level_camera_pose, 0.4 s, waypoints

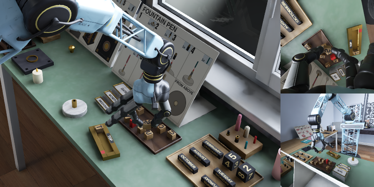R 66 1011 1148, -4 100 0, -100 -4 -4, 21, tips 0 -23 176, 30 125 156, 0 21 178, -30 125 156. Camera 1113, 3 62 79, 100 -4 0
R516753537496600500400496496021t500500500i500500500m500500500r500500500

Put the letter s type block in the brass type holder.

R493747541496600498408496462006t500506498m500489496
